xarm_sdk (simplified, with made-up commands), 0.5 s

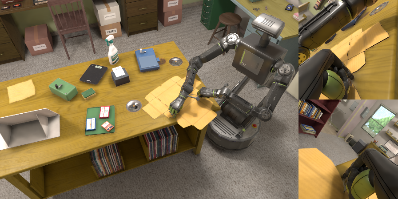R 711 -117 770, 43 11 -90, 87 21 44, 0, tips 22 44 81, 17 49 125, 6 44 75, -10 40 66, -22 39 60. L 428 -130 772, 11 -34 -94, -29 89 -35, 0, tips 21 -44 80, 17 -47 124, 6 -44 74, -10 -41 66, -22 -39 60. Base. Camera 1434 571 2125, -38 -52 -76, -78 62 -3
right.set_servo_cartesian([711.1, -116.9, 770.2, 153.9, -0.1, 103.6])
right.set_gripper_position(0)
right.move_thumb(21.5, 44.3, 80.7)
right.move_index(17.4, 48.8, 124.9)
right.move_middle(6.0, 43.7, 74.6)
right.move_ring(-10.0, 40.3, 65.9)
right.move_little(-22.3, 39.0, 59.6)
left.set_servo_cartesian([427.8, -130.4, 771.6, -159.2, 0.4, -162.1])
left.set_gripper_position(0)
left.move_thumb(20.9, -44.1, 80.4)
left.move_index(17.3, -47.0, 124.1)
left.move_middle(6.2, -43.8, 74.2)
left.move_ring(-10.4, -40.7, 66.2)
left.move_little(-22.5, -38.9, 60.1)
base.move(0.0, 0.0, 0.0)

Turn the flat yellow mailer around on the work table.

right.set_servo_cartesian([701.8, -122.0, 767.1, 155.7, -0.2, 105.5])
right.move_thumb(21.5, 44.4, 80.7)
right.move_index(16.6, 48.3, 124.3)
right.move_middle(6.0, 44.0, 73.9)
right.move_ring(-10.0, 40.4, 66.6)
right.move_little(-22.2, 39.0, 59.5)
left.set_servo_cartesian([440.3, -130.3, 768.4, -159.8, 0.2, -159.5])
left.move_thumb(20.8, -44.1, 80.3)
left.move_index(17.2, -47.6, 124.3)
left.move_middle(6.5, -43.1, 74.9)
left.move_ring(-10.4, -40.7, 66.1)
left.move_little(-22.2, -38.3, 60.3)
base.move(-0.1, 0.0, 0.0)
